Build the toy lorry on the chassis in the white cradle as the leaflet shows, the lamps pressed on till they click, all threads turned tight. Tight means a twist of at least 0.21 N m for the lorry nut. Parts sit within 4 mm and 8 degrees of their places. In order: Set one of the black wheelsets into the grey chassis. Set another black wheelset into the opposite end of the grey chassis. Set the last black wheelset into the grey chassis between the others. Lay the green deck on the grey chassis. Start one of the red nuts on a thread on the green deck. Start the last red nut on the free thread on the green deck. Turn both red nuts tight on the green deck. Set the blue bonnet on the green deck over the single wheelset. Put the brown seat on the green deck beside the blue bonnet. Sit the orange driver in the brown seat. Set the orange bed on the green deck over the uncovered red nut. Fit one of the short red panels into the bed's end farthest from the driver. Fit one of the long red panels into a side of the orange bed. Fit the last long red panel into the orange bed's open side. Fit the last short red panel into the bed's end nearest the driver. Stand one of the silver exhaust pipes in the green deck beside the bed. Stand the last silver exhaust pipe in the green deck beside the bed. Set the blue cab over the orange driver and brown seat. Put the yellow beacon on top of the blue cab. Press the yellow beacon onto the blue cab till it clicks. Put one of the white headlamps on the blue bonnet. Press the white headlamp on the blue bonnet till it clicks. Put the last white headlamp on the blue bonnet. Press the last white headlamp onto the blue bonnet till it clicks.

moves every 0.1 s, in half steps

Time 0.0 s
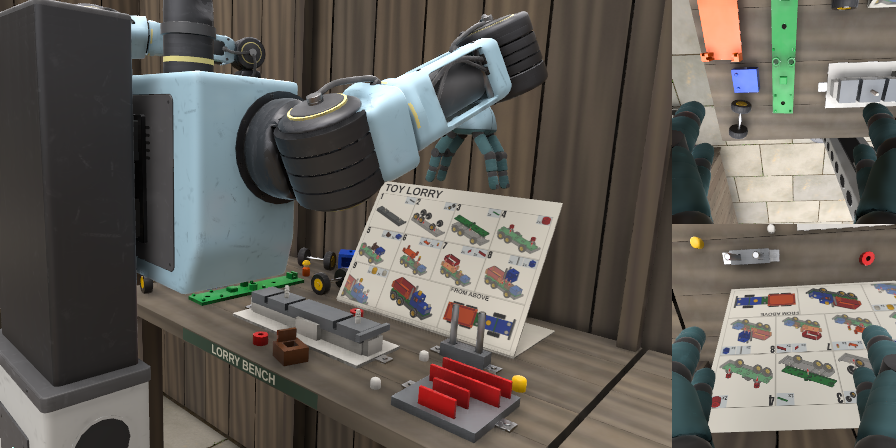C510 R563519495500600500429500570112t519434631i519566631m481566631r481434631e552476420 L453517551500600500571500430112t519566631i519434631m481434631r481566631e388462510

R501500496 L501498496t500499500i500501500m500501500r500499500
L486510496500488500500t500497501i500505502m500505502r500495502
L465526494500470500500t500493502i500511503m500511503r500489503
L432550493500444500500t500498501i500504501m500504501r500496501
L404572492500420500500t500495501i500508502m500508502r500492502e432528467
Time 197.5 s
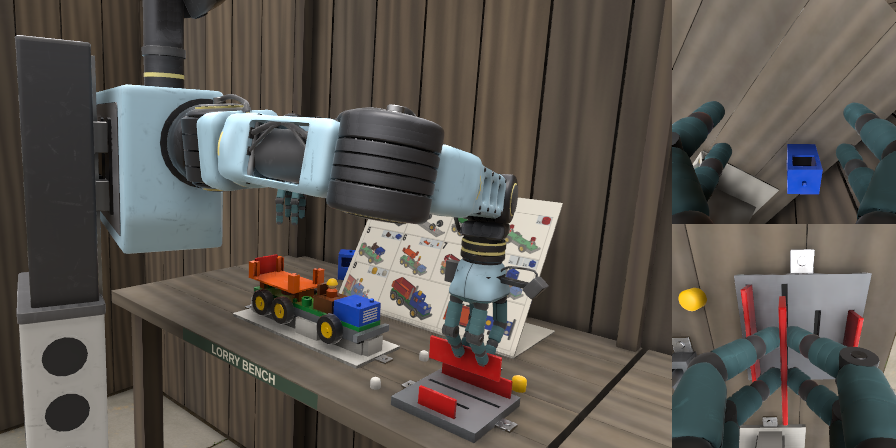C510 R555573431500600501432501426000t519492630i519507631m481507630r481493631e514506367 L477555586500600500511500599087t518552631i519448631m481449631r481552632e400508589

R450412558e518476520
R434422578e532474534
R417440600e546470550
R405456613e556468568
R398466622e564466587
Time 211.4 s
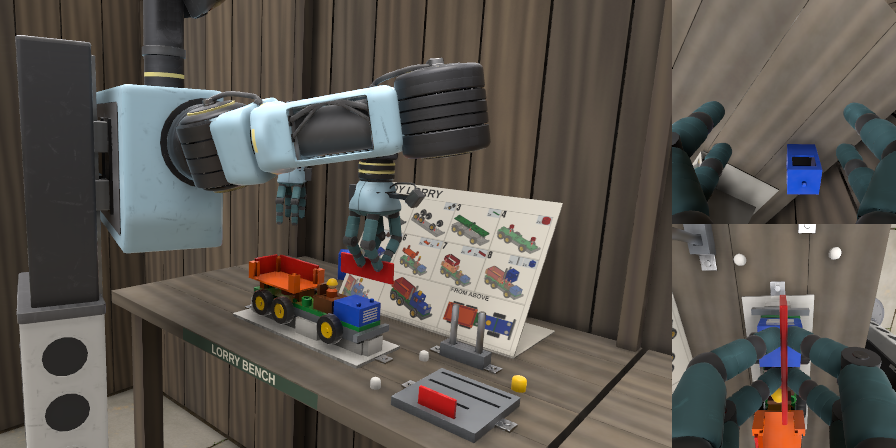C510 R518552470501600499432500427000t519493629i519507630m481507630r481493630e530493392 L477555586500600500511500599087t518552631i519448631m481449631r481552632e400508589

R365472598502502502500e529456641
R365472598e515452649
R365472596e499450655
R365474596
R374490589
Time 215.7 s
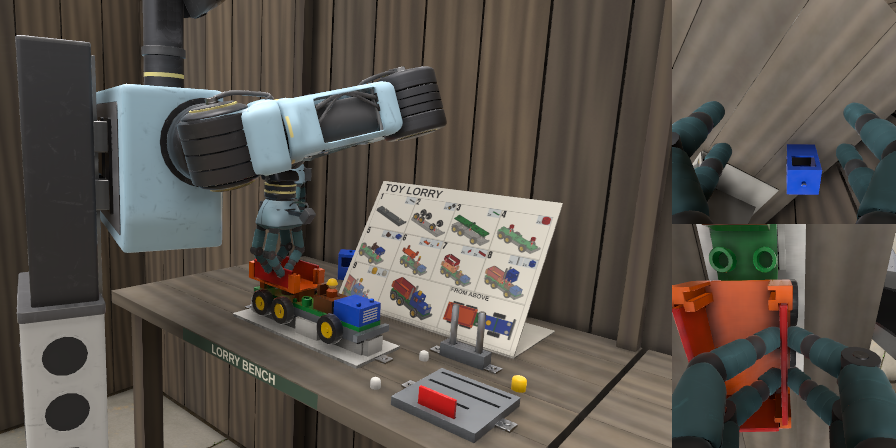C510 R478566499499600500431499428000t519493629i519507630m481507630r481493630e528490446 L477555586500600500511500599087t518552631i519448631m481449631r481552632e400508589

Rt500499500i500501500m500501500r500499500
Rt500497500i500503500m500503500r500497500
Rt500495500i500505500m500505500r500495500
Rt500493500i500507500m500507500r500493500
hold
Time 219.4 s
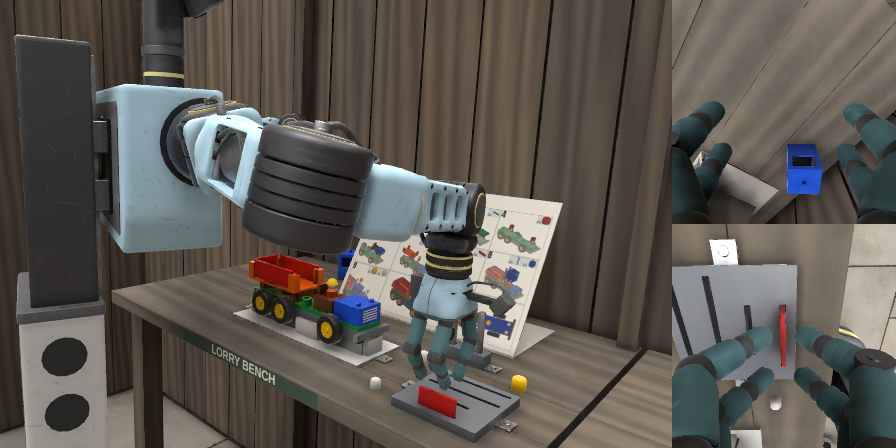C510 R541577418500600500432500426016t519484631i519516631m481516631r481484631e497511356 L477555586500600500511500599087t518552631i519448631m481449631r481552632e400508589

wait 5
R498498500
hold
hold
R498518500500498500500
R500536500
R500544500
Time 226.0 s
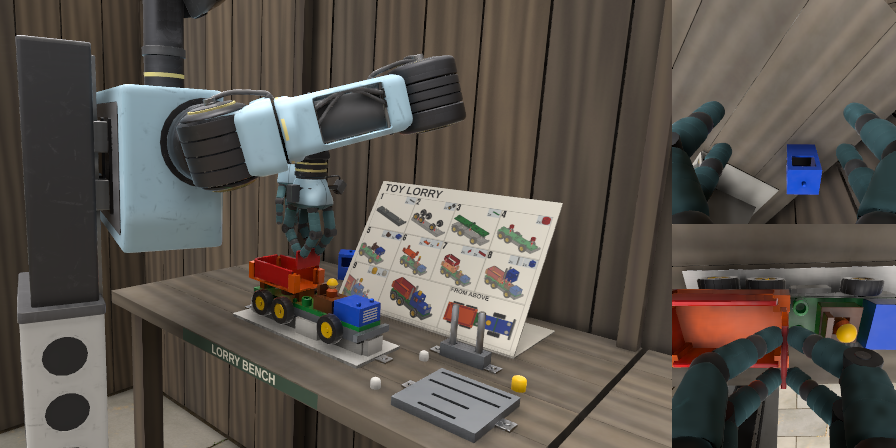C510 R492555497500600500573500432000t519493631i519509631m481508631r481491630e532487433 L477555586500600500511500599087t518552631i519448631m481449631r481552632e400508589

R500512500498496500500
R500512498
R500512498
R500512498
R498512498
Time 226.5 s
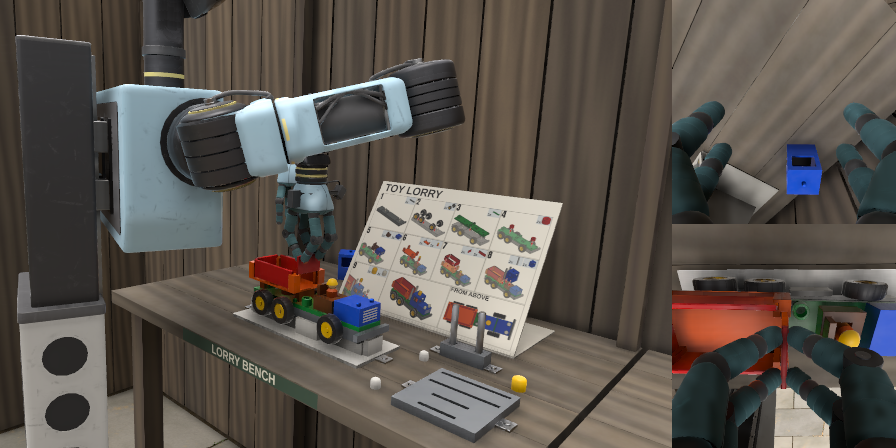C510 R493558497500600499574499433000t519493631i519509631m481508631r481491630e532488434 L477555586500600500511500599087t518552631i519448631m481449631r481552632e400508589

R498514498
R498514498
R498514498
R500512498
R500512498
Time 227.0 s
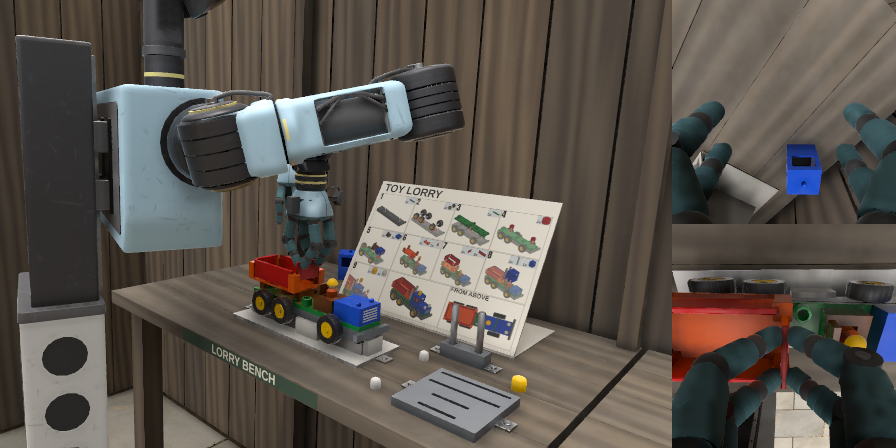C510 R492561497500600499574499433000t519493631i519509631m481508631r481491630e532489435 L477555586500600500511500599087t518552631i519448631m481449631r481552632e400508589

R501512496
R499512496
R498512498
R498510498
hold
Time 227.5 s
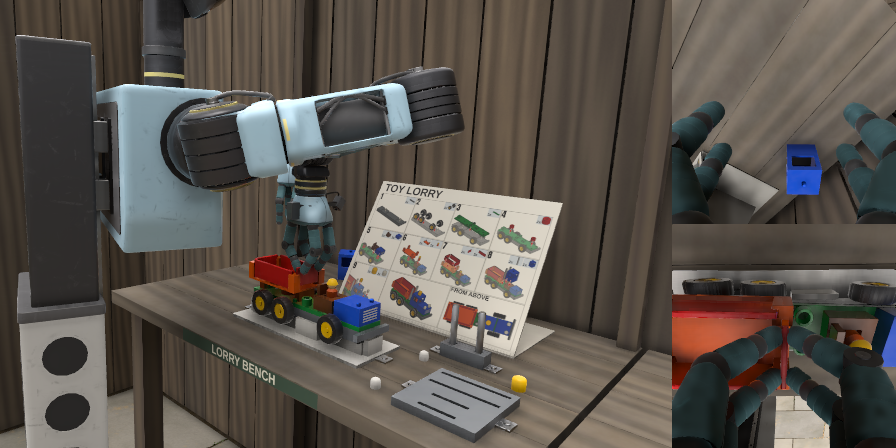C510 R492563497500600499574499433000t519493631i519509631m481508631r481491630e533491435 L477555586500600500511500599087t518552631i519448631m481449631r481552632e400508589

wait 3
Rt500504498i500493497m500494497r500506497
Rt500500499i500499500m500499500r500499500
Rt500498500i500502500m500502500r500498500
Rt500496500i500504500m500504500r500496500
Rt500493500i500506500m500506500r500495500
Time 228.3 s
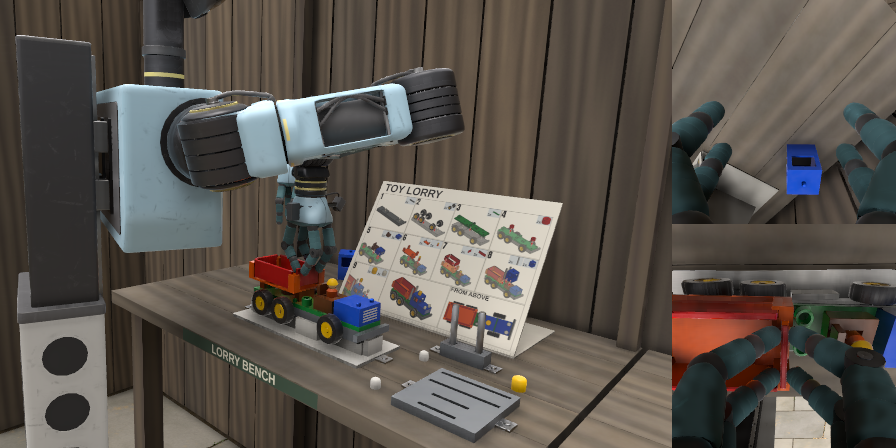C510 R492564497500600499574499433005t519490631i519511631m481510631r481489631e533491435 L477555586500600500511500599087t518552631i519448631m481449631r481552632e400508589

hold
Rt500497500i500502500r500498500
hold
hold
R500498498
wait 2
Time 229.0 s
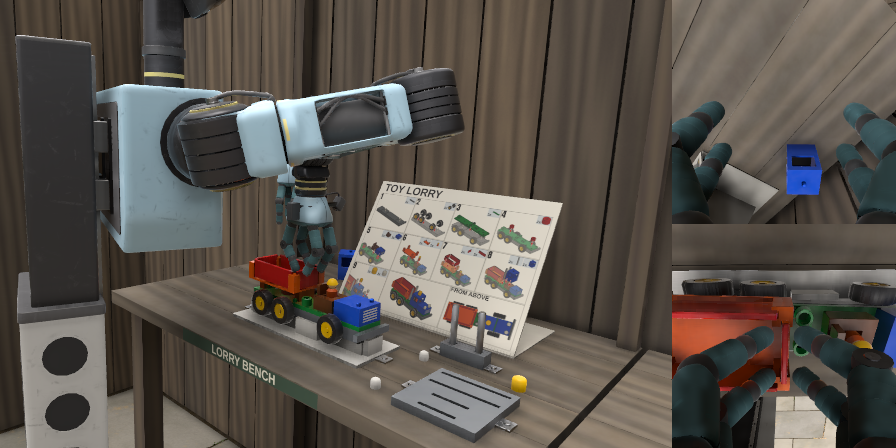C510 R492563497500600499574499433014t519485631i519515631m481515631r481485631e533491435 L477555586500600500511500599087t518552631i519448631m481449631r481552632e400508589

R502486496
R505464495e498478488
R524454485500504500500
R554458471500508500500
R590474455500512500500
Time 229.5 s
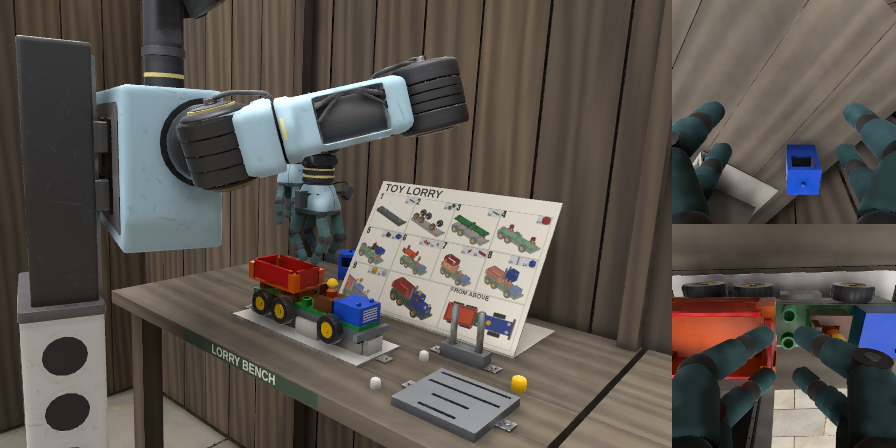C510 R498557495500600500572500431014t519485631i519515631m481515631r481485631e533488431 L476555587500600500511500599087t518552631i519448631m481449631r481552632e400508589

R622490441500514500500
R642500431500516500500
R652506427500518500500
R655508425500520500500
R657510425500520498500e489518414
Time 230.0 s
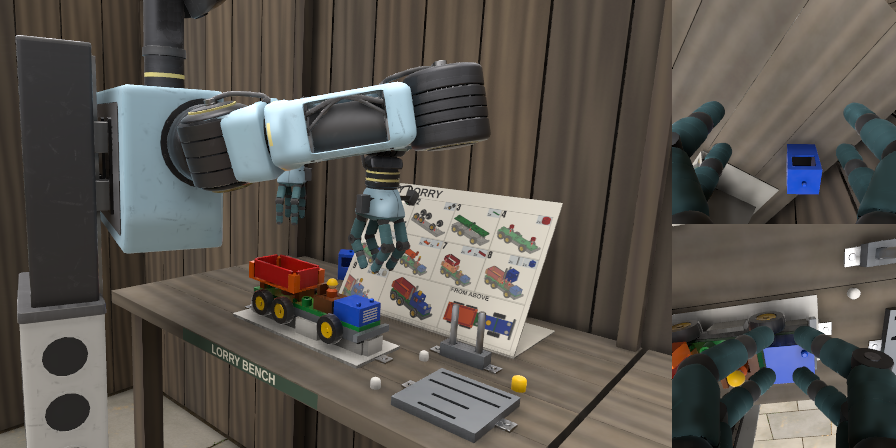C510 R527557482499600500564501423014t519485631i519515631m481515631r481485631e534492408 L477555586500600500511500599087t518552631i519448631m481449631r481552632e400508589

R654512427498520498500e488514432
R648514430498518498500
R623524439498516498500
R586540456
R550544474500506498500
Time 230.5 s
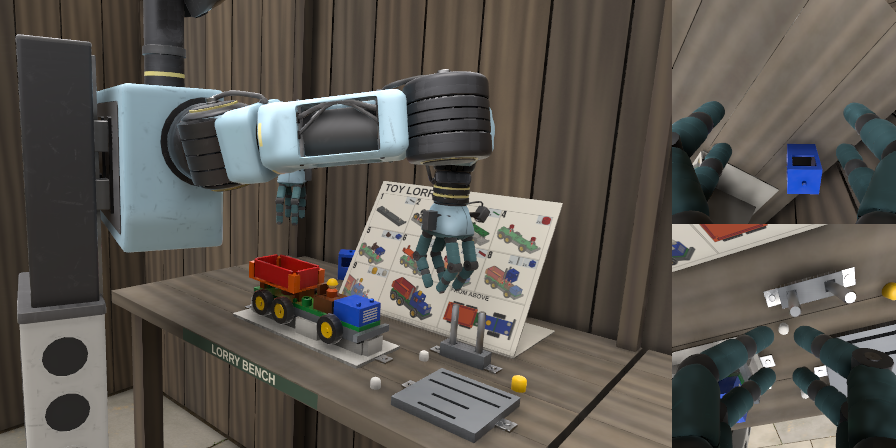C510 R552562470499600500555501416014t519485631i519515631m481515631r481485631e532495397 L477555586500600500511500599087t518552631i519448631m481449631r481552632e400508589

R524532487
hold
hold
hold
R498500500
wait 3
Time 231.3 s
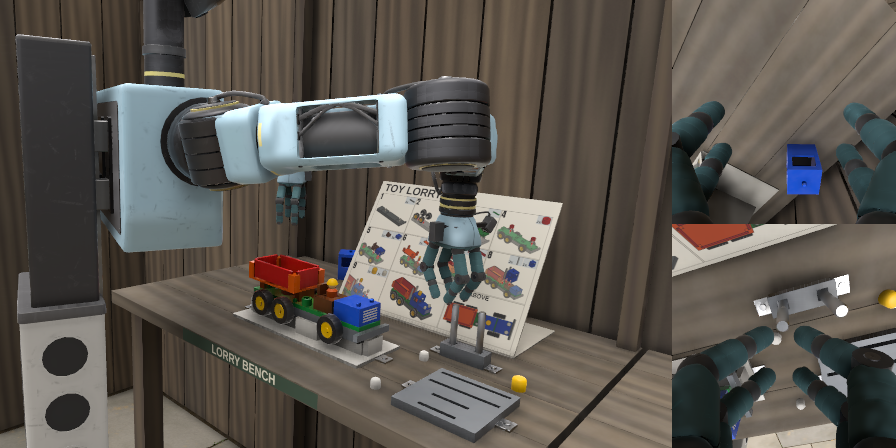C510 R554565470500600500554500416014t519485631i519515631m481515631r481485631e533497397 L477555586500600500511500599087t518552631i519448631m481449631r481552632e400508589

R498498502
hold
hold
hold
R498522498t500494500i500506500m500506500r500494500
R496542498
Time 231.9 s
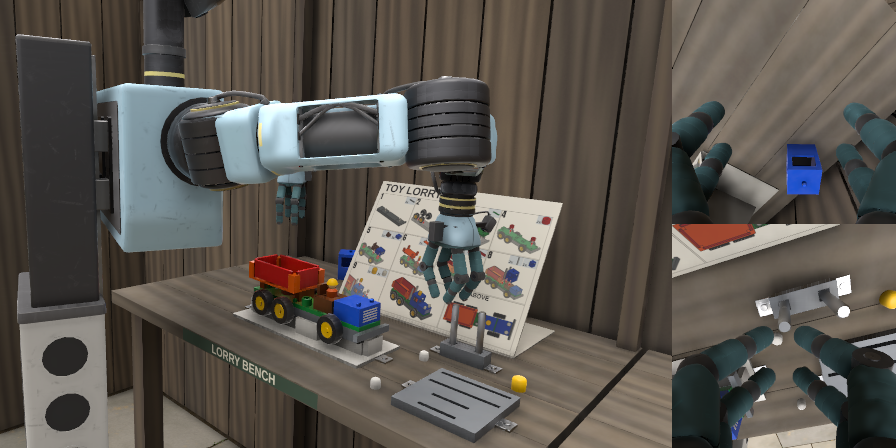C510 R554566470500600500554500416016t519484631i519516631m481516631r481484631e533497397 L477555586500600500511500599087t518552631i519448631m481449631r481552632e400508589

R496552498
R498546498
R498530498
Rm500501500
R498504498500500498500
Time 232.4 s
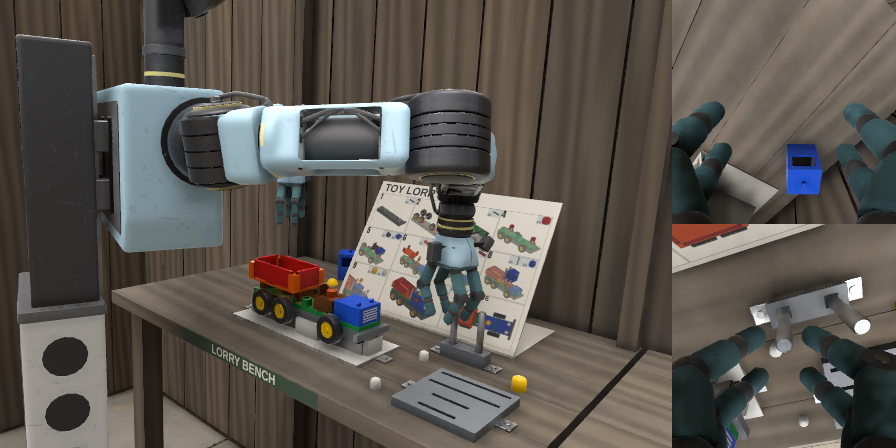C510 R554574470500600500554500416025t519479631i519521631m481521631r481479631e533500398 L477555586500600500511500599087t518552631i519448631m481449631r481552632e400508589

hold
hold
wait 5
Rt500505500i500495500m500495500r500504500
hold
Rt500505500i500495500m500495500r500504500
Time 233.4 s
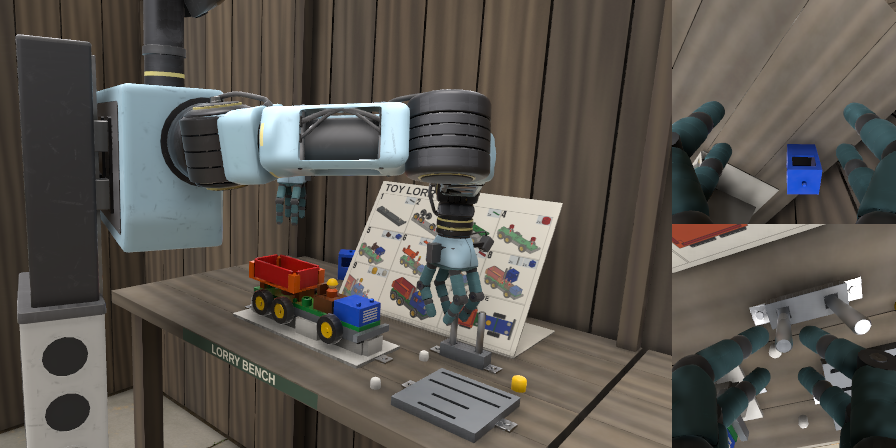C510 R554574470500600500554500416019t519483631i519518631m481518631r481482631e533500398 L477555586500600500511500599087t518552631i519448631m481449631r481552632e400508589

Rt500505500i500494500m500495500r500504500
Rt500505500i500495500m500495500r500504500
Rt500505500i500495500m500495500r500504500
Rt500505500i500494500m500495500r500504500
Rt500500499i500499500m500495500r500504501
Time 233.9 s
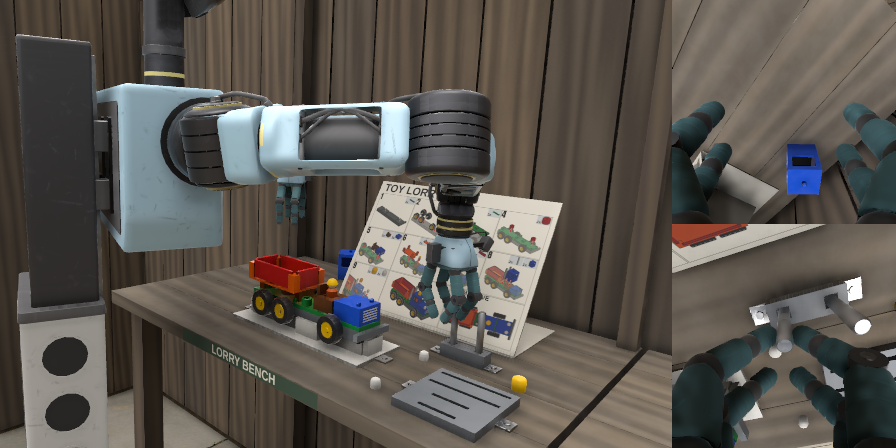C510 R554574470500600500554500416009t519488632i519513632m481511631r481487631e533500398 L477555586500600500511500599087t518552631i519448631m481449631r481552632e400508589

Rt500499499m500495500r500504500
Rm500495500r500505500
Rm500495500r500506500
Rm500497500
Rt500503499i500494498m500496498r500503498
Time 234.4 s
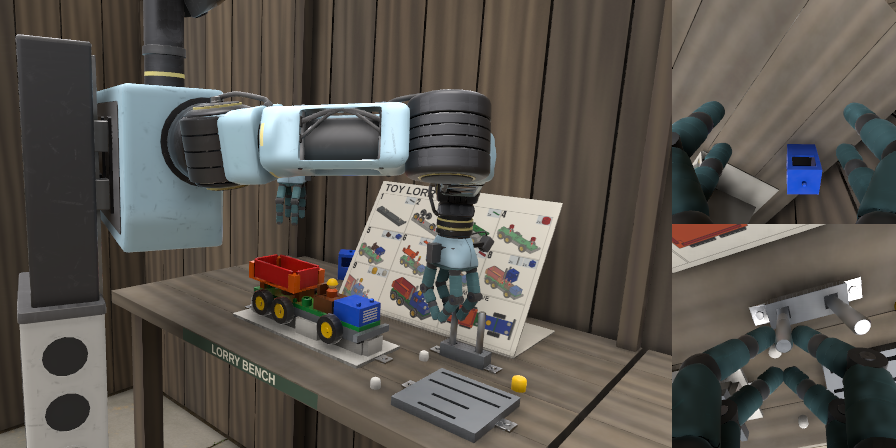C510 R554574470500600500554500416010t519487631i519513632m481506632r481492632e533500398 L477555586500600500511500599087t518552631i519448631m481449631r481552632e400508589

Rt500506498i500489496m500491495r500507496
Rt500509496i500485493m500487492r500512493
Ri500486494
R498498498m500488494
R498496498t500508497
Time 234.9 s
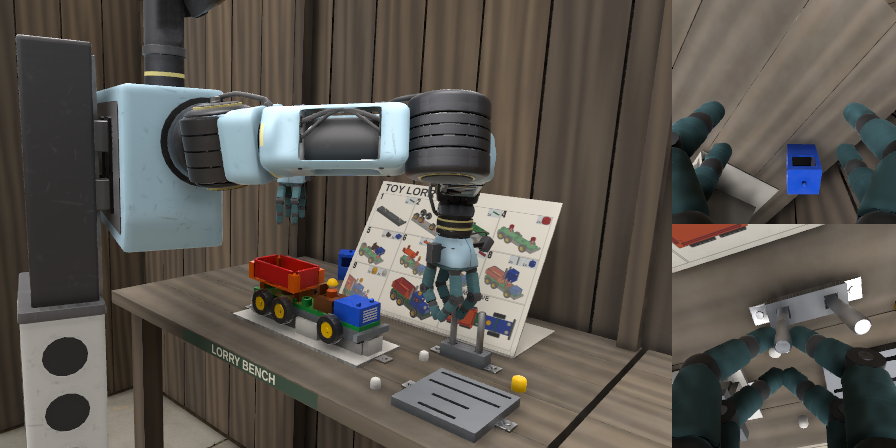C510 R554574470500600500554500416007t519488630i519511631m481505630r481493630e533500398 L477555586500600500511500599087t518552631i519448631m481449631r481552632e400508589

R498484498
R498466498
R496446499
R488428502e496470499
R462424513500496500500
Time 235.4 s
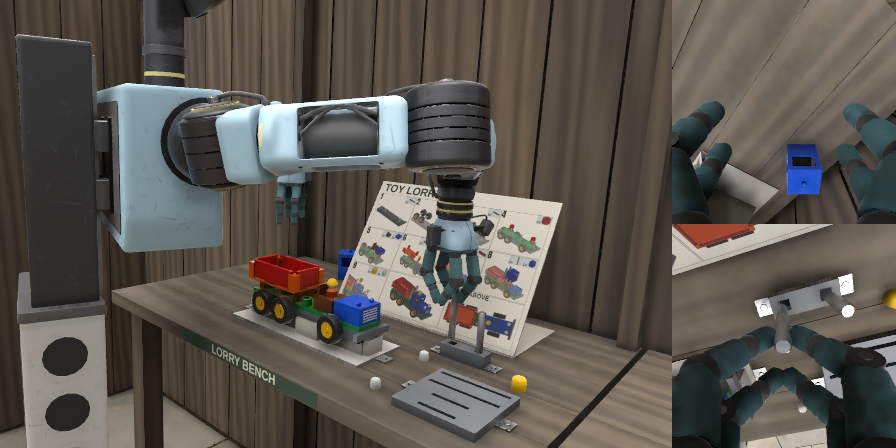C510 R553565470501600500554500416007t519488630i519511631m481505630r481493630e533498397 L477555586500600500511500599087t518552631i519448631m481449631r481552632e400508589

R428428529500492500500
R392440543500488502500
R368448552498486502500
R354452558498484502500
R349452560500482502500e505460569
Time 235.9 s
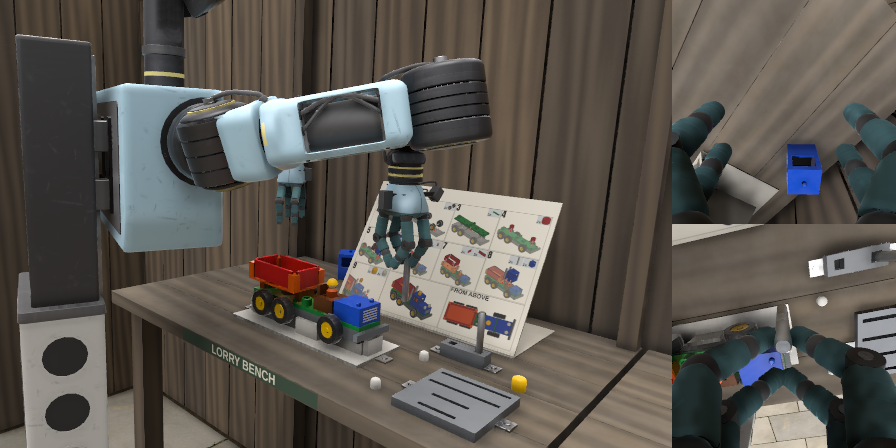C510 R530553480501600500562499421007t519488630i519511631m481505630r481493630e533491402 L477555586500600500511500599087t518552631i519448631m481449631r481552632e400508589

R345454561500482502500
R345454559500482502500
R354470554500484502500
R373496548502486502500
R403526536502490502500
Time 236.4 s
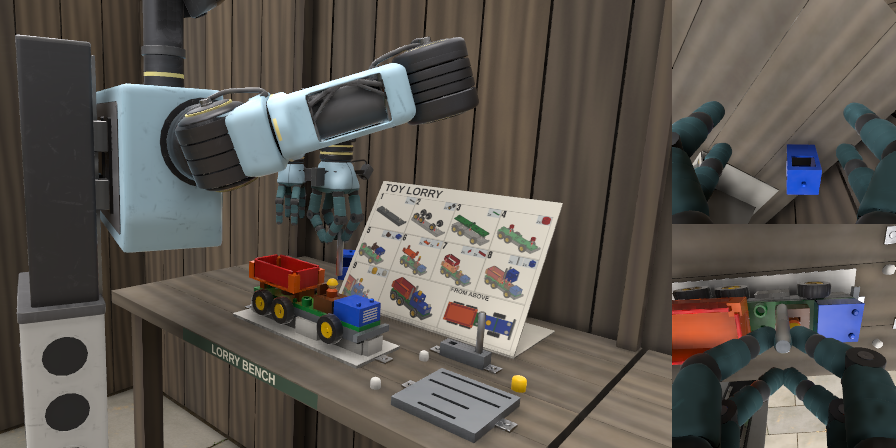C510 R502547491501600499570499429007t519488630i519511631m481505630r481493630e533483420 L477555586500600500511500599087t518552631i519448631m481449631r481552632e400508589

R437552522
R465554510502496502500
R484538502
hold
hold
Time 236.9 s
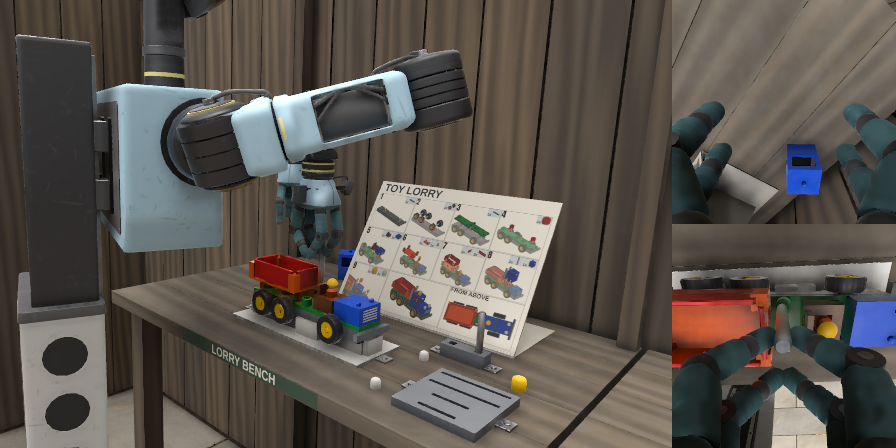C510 R496555493500600500572500430007t519488630i519511631m481505630r481493630e533486428 L477555586500600500511500599087t518552631i519448631m481449631r481552632e400508589

hold
hold
R500502498498500500500
R502506498496500499500
R502510498
R500512498
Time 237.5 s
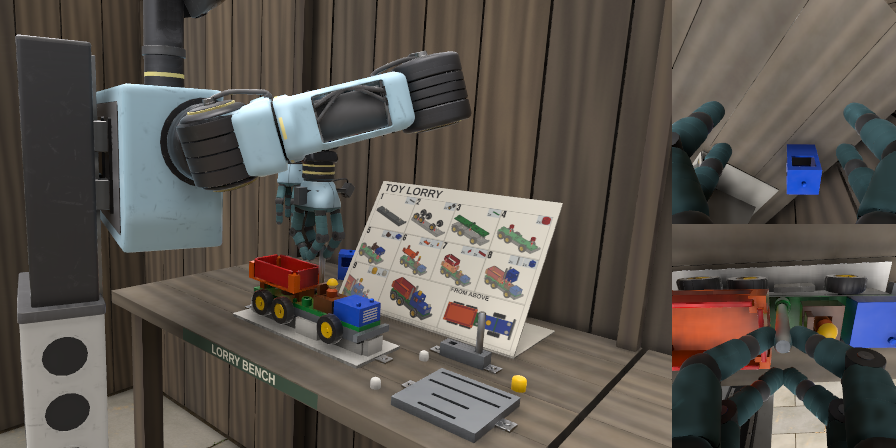C510 R496556493500600498572499430007t519488630i519511631m481505630r481493630e533486429 L477555586500600500511500599087t518552631i519448631m481449631r481552632e400508589

R498512498498500500500
R498512498
R498512498
R500514498
R500514498e499500504
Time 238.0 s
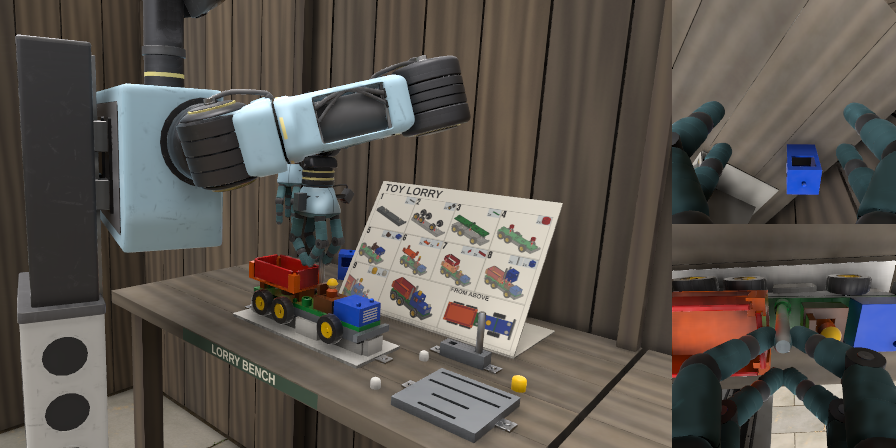C510 R496559493500600497572498430007t519488630i519511631m481505630r481493630e533488430 L477555586500600500511500599087t518552631i519448631m481449631r481552632e400508589

R500514498
hold
R498506498
hold
hold
hold
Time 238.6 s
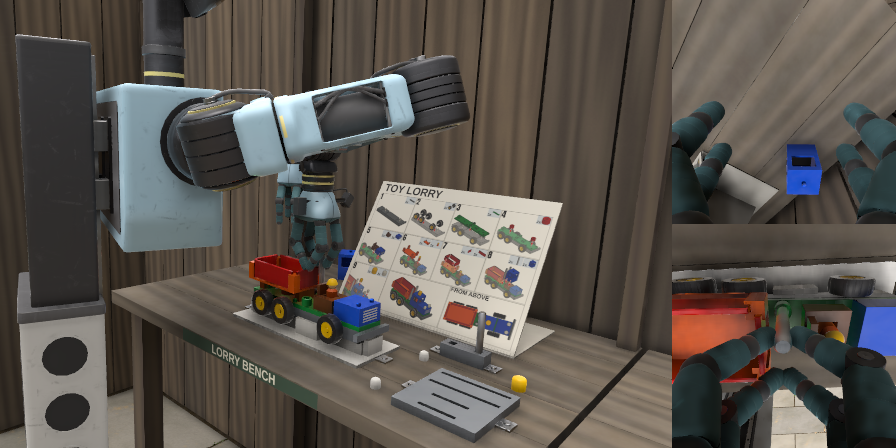C510 R496561494500600497572498430007t519488630i519511631m481505630r481493630e533487431 L477555586500600500511500599087t518552631i519448631m481449631r481552632e400508589

hold
hold
R501500496
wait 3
Rt500506498i500490496m500491496r500509496
Rt500502500i500497499m500497499r500503499
Rt500499500i500501500m500501500r500499500
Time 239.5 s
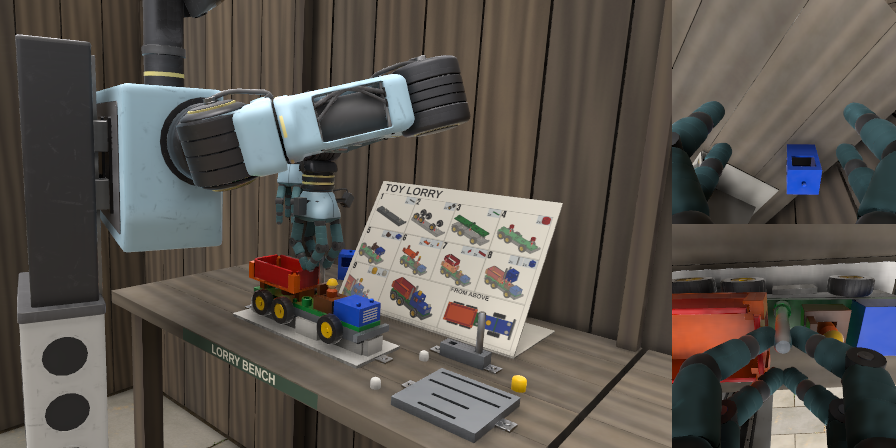C510 R496561493500600497572498430008t519487631i519511631m481505631r481493631e533487430 L477555586500600500511500599087t518552631i519448631m481449631r481552632e400508589

Rt500497500i500503500m500503500r500497500
Rt500495500i500505500m500505500r500495500
Rt500489500i500510500m500514500r500488500
Rt500493500i500508500
Rt500497500i500505500
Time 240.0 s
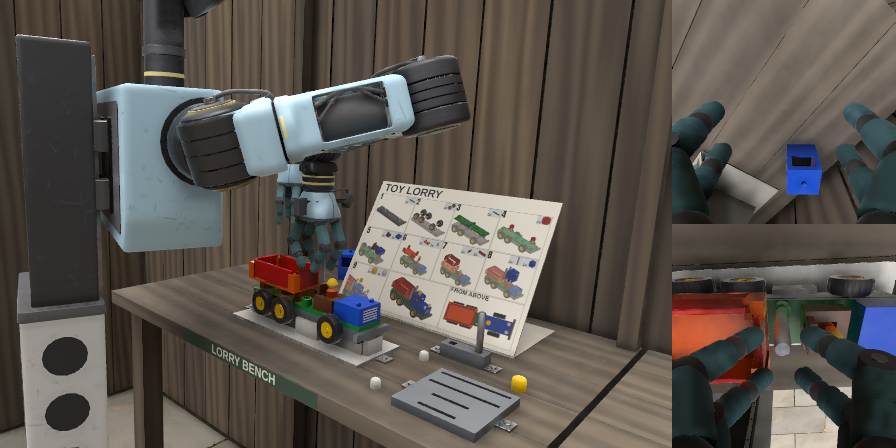C510 R496561493500600497572498430027t519478631i519521631m481518631r481482631e533488430 L477555586500600500511500599087t518552631i519448631m481449631r481552632e400508589

Rr500496500
Rm500502500
hold
hold
R498498498
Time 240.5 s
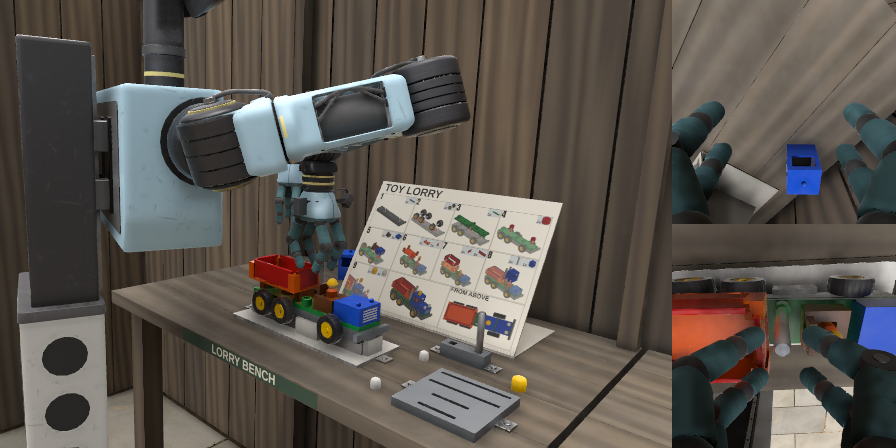C510 R496561493500600497572498430026t519479631i519521631m481521631r481479631e533488430 L477555586500600500511500599087t518552631i519448631m481449631r481552632e400508589

hold
R500492498
R502474496
R509452493
R531438482
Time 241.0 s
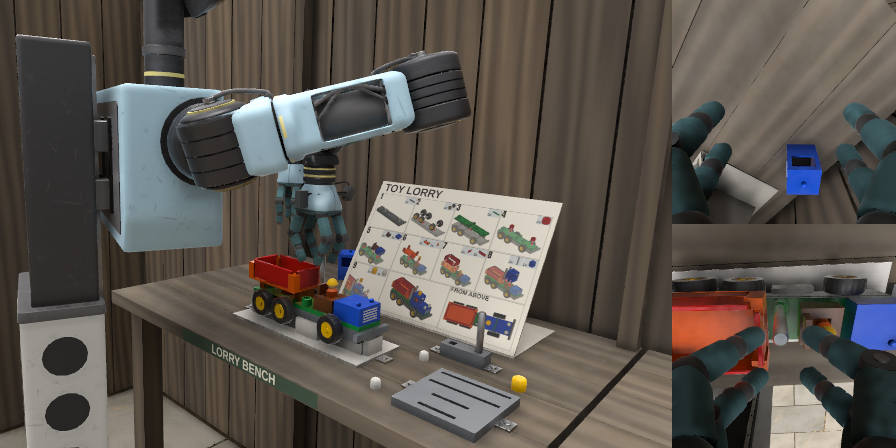C510 R497556493500600497572498430026t519479631i519521631m481521631r481479631e533486429 L477555586500600500511500599087t518552631i519448631m481449631r481552632e400508589

R556438469502498500500
R591460451
R619488438
R638510431
R644522426500498500500e494532401
